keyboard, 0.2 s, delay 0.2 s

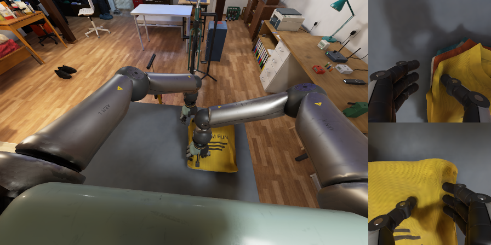R 71 672 245, 0 100 -1, -100 0 9, 44, tips 0 -32 145, 23 30 147, 0 30 147, -23 30 147. L 33 671 487, 0 100 0, 100 0 -10, 36, tips 0 28 145, 23 -26 147, 0 -26 146, -23 -26 147. Base. Head 5 55. Camera 758, 0 82 57, 100 0 0

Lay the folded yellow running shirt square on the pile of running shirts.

R> a1 r7 w1 ring 0 -2 -1 L> a7 r9 w1
